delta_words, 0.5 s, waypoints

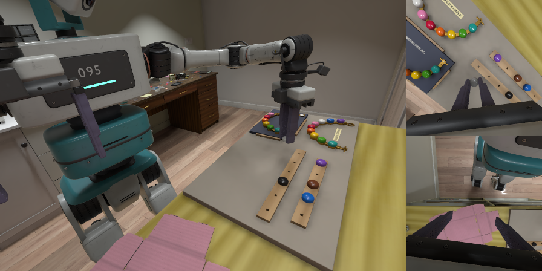R -260 168 250, 0 100 0, 72 0 69, 128. L 235 316 537, 1 100 -1, 24 -1 -97, 24. Base. Camera 1221, -5 47 88, 99 10 0

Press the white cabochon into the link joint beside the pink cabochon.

R right 0 L right 46 away 178 cw 1 close 24 B500500500
